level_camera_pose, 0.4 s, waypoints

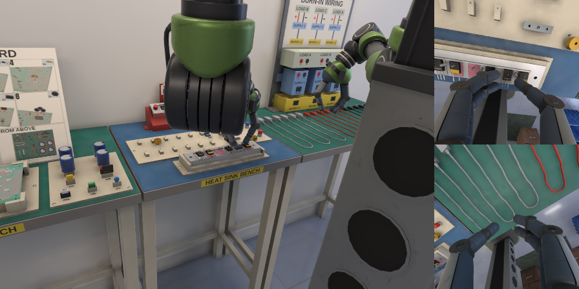R 400 279 925, 0 100 0, 100 0 -2, 24, tips 0 -21 146, 12 20 147, -12 20 147. L 91 340 736, 0 100 0, 84 0 54, 24, tips 0 22 146, 12 -20 146, -12 -20 146. Base. Camera 392, 3 43 90, 100 -7 0
R600570481500600500600500498024t500500500i500500500m500500500 L523585434500600500584500554024t500500500i500500500m500500500 B500500500

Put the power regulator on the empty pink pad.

Rt500499500 L521581436497600499585503553025t500501500
